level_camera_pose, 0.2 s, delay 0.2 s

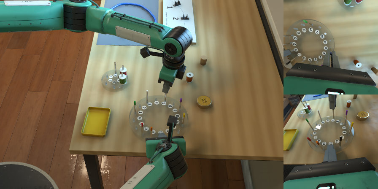R 59 883 612, -6 61 79, 100 0 7, 0. L 80 840 783, -10 99 3, 35 0 94, 5. Camera 918, 0 74 67, 100 0 0
R515721403494561579600500507000 L520710446490599503535500594005

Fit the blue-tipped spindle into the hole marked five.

R515722403494562578600500507000 L520712446490599504535500594000
